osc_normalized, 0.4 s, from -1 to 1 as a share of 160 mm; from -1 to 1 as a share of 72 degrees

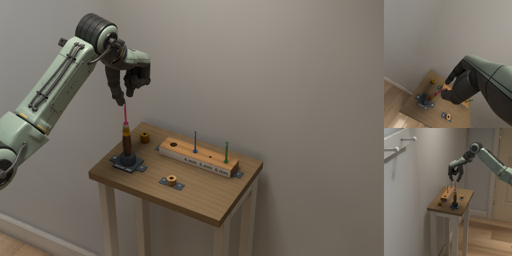R 666 -142 214, 2 3 -100, 99 -10 2, 9, tips 19 35 148, 21 75 150, 8 51 87, -14 48 79. Camera -495 -789 1044, 76 31 -58, 38 -92 1

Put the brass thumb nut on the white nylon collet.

[-0.002, 0.000, 0.059, 0.000, 0.000, 0.000, 0.85, 0.000, 0.000, 0.000, 0.000, 0.000, 0.000, 0.001, 0.008, 0.014, 0.000, 0.000, 0.000]
